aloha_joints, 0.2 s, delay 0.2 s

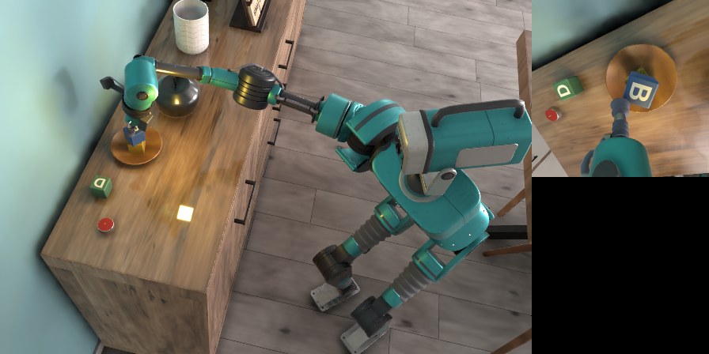R joints 126 58 -63 41 -115 94 33, 562 -522 923, 23 -15 -96, -80 -60 -10, 40. Torso joints 295. Camera 763 263 1898, -36 -43 -83, -84 54 8
[2.200, 1.010, -1.107, 0.716, -2.005, 1.639, 0.576, 1.00, 0.295]

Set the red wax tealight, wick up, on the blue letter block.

[2.169, 0.894, -1.103, 0.800, -2.003, 1.591, 0.719, 1.00, 0.295]
